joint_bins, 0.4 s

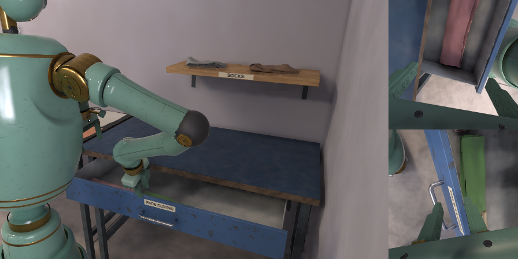R joints 23 74 -84 138 21 -74 19, 242 -286 793, 39 2 -92, 92 0 39, 34. L joints 66 24 -89 116 88 -105 36, 358 37 872, 10 -8 -99, -99 -4 -10, 110. Torso joints 352. Base. Camera -540 -798 1390, 86 35 -36, 38 -92 2

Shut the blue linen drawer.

94 125 116 97 41 151 168 64 135 132 129 141 134 123 140 255 128 128 128 128
